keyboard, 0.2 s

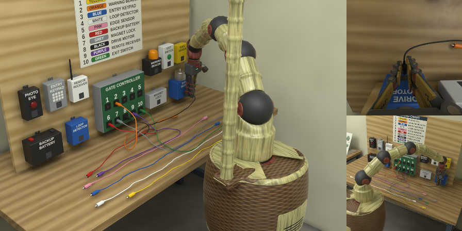R 97 898 2157, -5 100 5, -64 0 -77, 12. Base. Camera 1733, 0 43 90, 100 0 0

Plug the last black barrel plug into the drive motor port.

> a3 w3 x12
